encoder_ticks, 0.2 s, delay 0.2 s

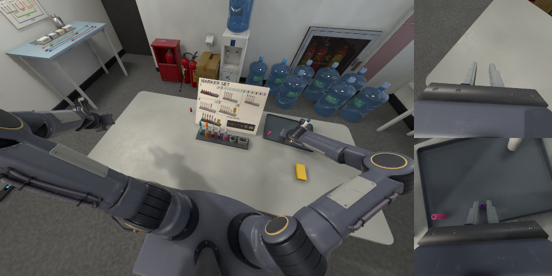R joints 40 63 36 83 70 -35 71, 649 -353 31, 56 -15 -82, -26 -97 0, 14. L joints 85 16 33 103 -8 13 156, 371 626 206, 52 33 -79, 54 -84 0, 26. Torso joints 498. Base. Head 14 56. Camera 42 18 760, 54 14 -83, 24 -97 0
2499,2760,2463,2993,2849,1648,2859,14,3019,2229,2428,3215,1958,2199,3828,26,498,0,0,2048,2207,2685

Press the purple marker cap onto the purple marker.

2481,2662,2502,3077,2926,1607,2832,0,3018,2229,2428,3215,1958,2199,3828,26,498,0,0,2048,2206,2685
